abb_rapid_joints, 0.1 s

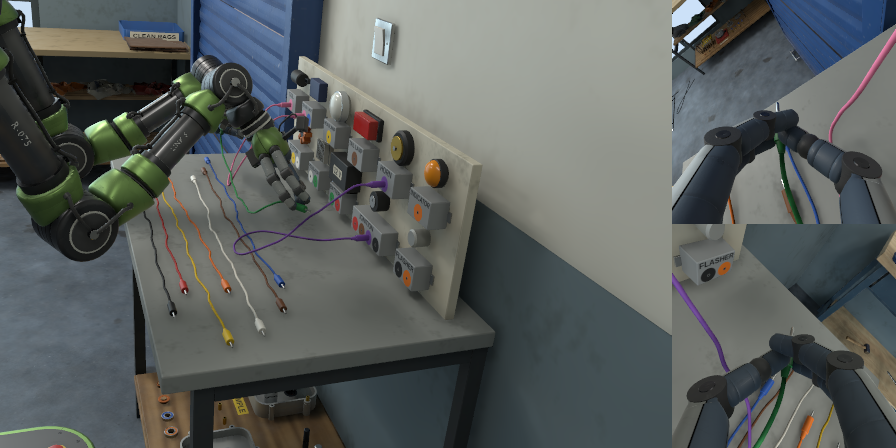R joints -26 19 110 -29 -98 124, 586 -155 151, 25 -78 -57, -65 -57 50, 0, tips 0 -4 141, 12 -3 144, -12 12 147. L joints 8 15 108 -18 -85 113, 582 436 103, 4 82 -57, 78 -38 -50, 0, tips 0 4 141, 12 3 144, -12 -13 147. Torso joints 547. Base. Camera 229 -1190 580, 35 85 -39, 93 -34 9
T_ROB_R: MoveAbsJ [-26.4,19.2,110.0,-28.8,-97.8,123.5], vmax, fine, tool0;
T_ROB_R: g_MoveTo 0.0;
T_ROB_R: Set_thumb [0.0,-3.7,141.5];
T_ROB_R: Set_index [11.5,-2.9,144.0];
T_ROB_R: Set_middle [-11.5,12.3,147.1];
T_ROB_L: MoveAbsJ [7.6,14.5,107.9,-18.2,-85.2,112.7], vmax, fine, tool0;
T_ROB_L: g_MoveTo 0.0;
T_ROB_L: Set_thumb [0.0,3.8,141.1];
T_ROB_L: Set_index [11.5,2.9,143.9];
T_ROB_L: Set_middle [-11.5,-12.9,146.8];
Set_torso [547.0];
Set_base [0.0,0.0,0.0];

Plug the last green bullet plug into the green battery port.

T_ROB_R: MoveAbsJ [-29.7,21.0,116.1,-20.9,-99.3,112.6], vmax, fine, tool0;
T_ROB_R: Set_thumb [0.0,18.3,126.5];
T_ROB_R: Set_index [11.5,-19.9,132.0];
T_ROB_R: Set_middle [-11.5,-15.7,132.1];
T_ROB_L: MoveAbsJ [10.7,12.4,118.0,-6.3,-89.0,98.5], vmax, fine, tool0;
T_ROB_L: g_MoveTo 0.2;
T_ROB_L: Set_thumb [0.0,-5.0,137.3];
T_ROB_L: Set_index [11.5,9.1,139.8];
T_ROB_L: Set_middle [-11.5,2.5,140.7];
Set_base [0.2,0.0,0.0];
